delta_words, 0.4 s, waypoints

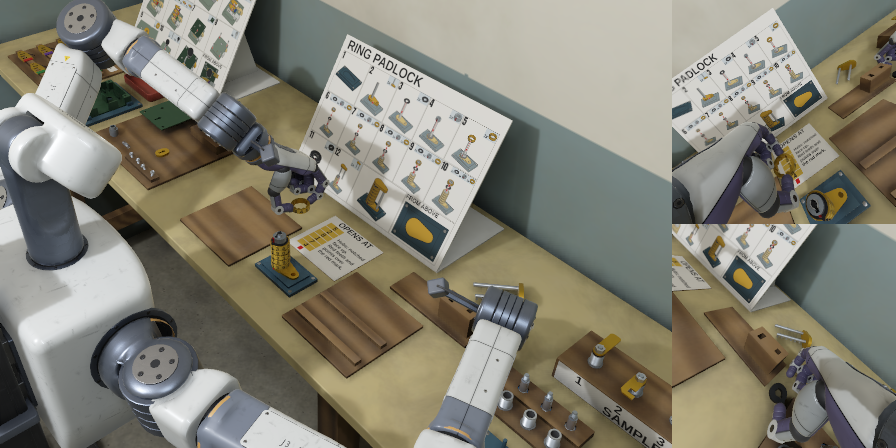R 246 935 811, -14 99 8, 49 0 87, 25, tips 16 19 106, 16 74 107, 7 44 75, -10 40 66, -21 39 60. L -52 840 1045, 8 99 -13, -84 0 -55, 17, tips 17 -24 106, 17 -69 108, 6 -44 67, -10 -41 60, -21 -40 54. Base. Camera 952, 1 64 77, 100 -1 0

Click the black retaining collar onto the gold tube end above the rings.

R right 0 close 1t499500500i500500500m500500500r500500500l500500500 L left 12 up 8 near 14 cw 37 close 15t500495499i501507497m500499496r499498497l500499498 B500500500
